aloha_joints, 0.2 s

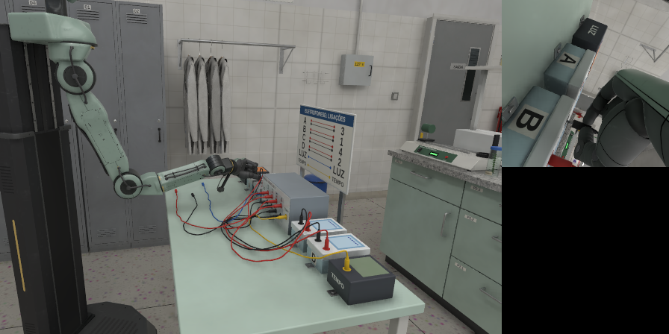R joints -33 14 90 40 -35 -118, 642 446 97, 91 29 -30, -30 95 3, 0, tips 22 45 129, 24 69 131, 8 54 76, -13 52 68. Torso joints 604. Base. Camera 874 -1022 528, -18 95 -25, 98 20 3
[-0.584, 0.248, 1.574, 0.703, -0.617, -2.054, 0.00, 0.022, 0.045, 0.129, 0.024, 0.069, 0.131, 0.008, 0.054, 0.076, -0.013, 0.052, 0.068, 0.604, 0.000, 0.000, 0.000]

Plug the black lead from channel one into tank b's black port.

[-0.582, 0.247, 1.556, 0.721, -0.606, -2.075, 0.00, 0.025, 0.061, 0.120, 0.027, 0.054, 0.122, 0.008, 0.054, 0.076, -0.013, 0.052, 0.068, 0.604, 0.000, 0.000, 0.000]
